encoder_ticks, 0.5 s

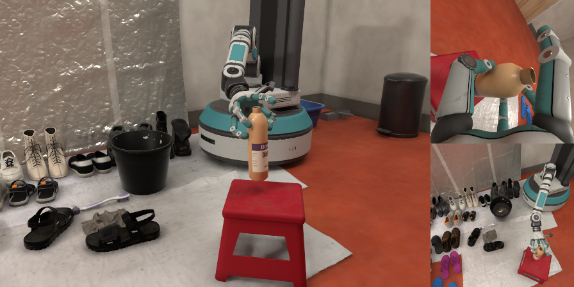R joints -49 59 53 85 23 -2, 587 763 410, 26 88 -39, 96 -29 -3, 52, tips 0 -34 145, 89 -29 145, 17 28 145, -18 30 146, -89 -29 145. Torso joints 13. Camera 1219 1555 694, -50 -81 -31, -85 53 0
1493,2724,2654,3012,2312,2026,52,0,-34,145,89,-29,145,17,28,145,-18,30,146,-89,-29,145,13

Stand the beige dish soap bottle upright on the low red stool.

1476,2802,2564,2996,2301,2050,37,0,-7,131,89,-29,145,5,7,135,-6,7,134,-89,-29,145,13
